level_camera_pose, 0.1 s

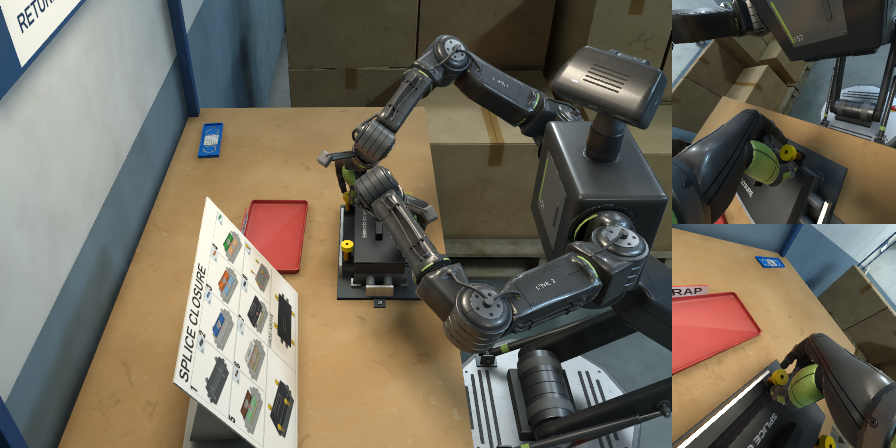R 4 902 1222, -1 100 0, -39 0 92, 17, tips 15 24 124, 15 70 126, 6 43 74, -10 40 66, -22 39 59. L 133 902 1048, 0 100 0, -62 1 -79, 17, tips 15 -25 124, 15 -69 125, 7 -43 74, -10 -40 66, -21 -39 59. Base. Camera 996, -2 63 78, 100 2 0
R501726556499600500461500592017t500500500i500500500m500500500r500500500l500500500 L533725512500600500438501421017t500500500i500500500m500500500r500500500l500500500 B500500500

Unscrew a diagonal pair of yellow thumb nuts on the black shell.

R502726556500600500467500594017r500499499 L533725512500600499433500425017t500499500i500501500l500500499
